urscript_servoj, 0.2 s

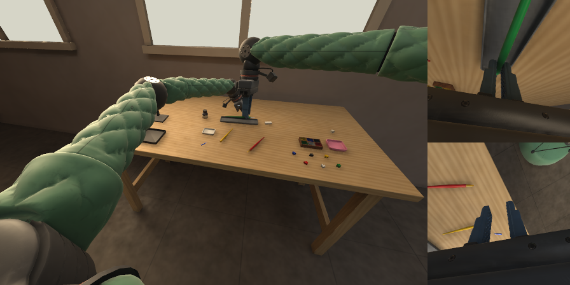R joints 109 8 -100 84 119 -93 166, 732 172 242, -21 -9 -97, -98 5 21, 24. L joints 92 30 -108 52 132 -61 115, 1069 243 44, 14 -51 -85, 97 26 0, 9. Torso joints 571. Camera 145 41 544, 72 34 -61, 42 -91 0
servoj([1.8965, 0.1389, -1.7487, 1.4639, 2.0758, -1.6203, 2.8938]) # right
rq_move(198) # right
servoj([1.6127, 0.5245, -1.8867, 0.9053, 2.2982, -1.0671, 2.0013]) # left
rq_move(234) # left
set_torso([0.571])

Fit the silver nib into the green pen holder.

servoj([1.8958, 0.1387, -1.7485, 1.4628, 2.0758, -1.6204, 2.8926]) # right
servoj([1.6099, 0.5248, -1.8857, 0.9054, 2.2977, -1.0656, 2.0006]) # left
rq_move(255) # left
